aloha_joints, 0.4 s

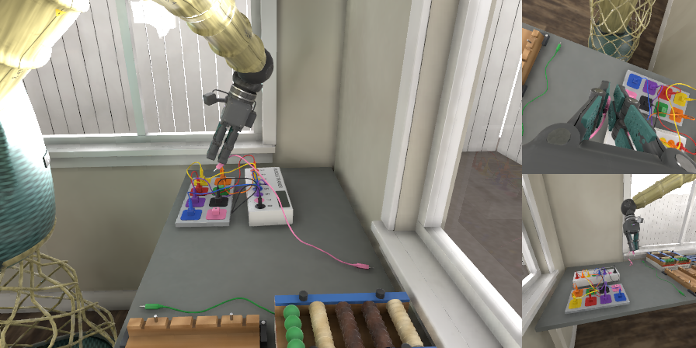R joints 136 36 42 111 -36 -75 61, 600 -153 260, -40 12 -91, 30 95 -1, 10. Torso joints 584. Camera 391 -962 574, 34 85 -41, 93 -38 -2
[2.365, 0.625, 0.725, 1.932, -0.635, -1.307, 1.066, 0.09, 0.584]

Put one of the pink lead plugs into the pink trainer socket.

[2.443, 0.412, 0.677, 1.965, -0.957, -0.966, 1.318, 0.00, 0.585]
